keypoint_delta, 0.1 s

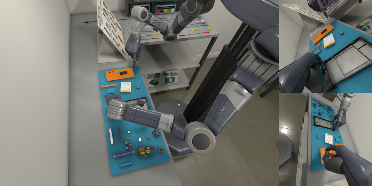R 11 624 700, 7 98 17, -34 19 -92, 0, tips 33 78 94, 29 110 121, 5 40 64, -10 37 59, -22 38 55. L -74 706 388, -1 100 1, 27 2 -96, 7, tips 18 -31 106, 18 -62 108, 7 -43 68, -10 -41 61, -21 -40 55. Base. Camera 1518, 4 82 57, 100 -5 0

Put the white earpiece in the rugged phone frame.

R500500500t500500500i500499500m500499500r500500500l500500501 L500491498501500497499500506t500502500i500500500m500500500r500500500l500500500 B500500500
